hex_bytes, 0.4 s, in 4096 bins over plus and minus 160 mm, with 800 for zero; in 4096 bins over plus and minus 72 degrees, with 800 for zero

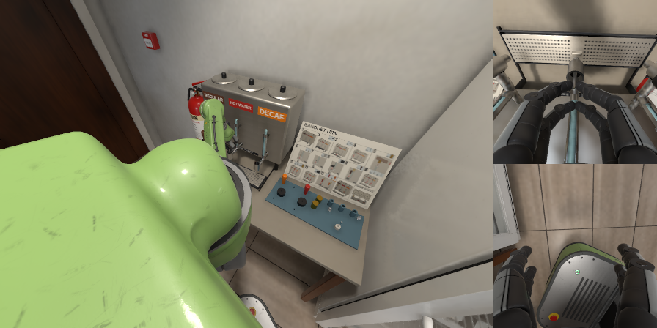R 288 1065 -180, 5 99 -14, -52 -9 -85, 126, tips 18 -74 147, 18 74 147, -18 74 147, -18 -74 147. L -80 571 686, 21 94 28, -86 3 51, 2, tips 18 7 147, 18 -10 147, -18 -5 146, -18 7 146. Base. Head 58 46. Camera 1501, 0 72 70, 100 0 0

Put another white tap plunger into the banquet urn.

800800800800800800000800800800800800800800800800800800800800800800800800800E4180088781580077281C80077D815800884812800800800800800
